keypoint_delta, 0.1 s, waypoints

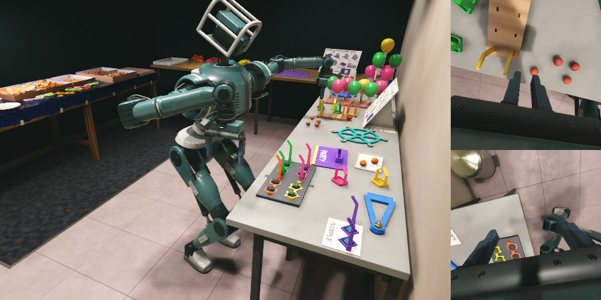R 1 429 874, 0 100 0, -90 0 44, 100. L 596 495 1846, -1 100 -1, -38 -1 -93, 19. Base. Camera 1349, 0 42 91, 100 -1 0

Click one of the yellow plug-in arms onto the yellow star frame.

R500499500500500501500500499 L518507524501500502501500502 B500499500
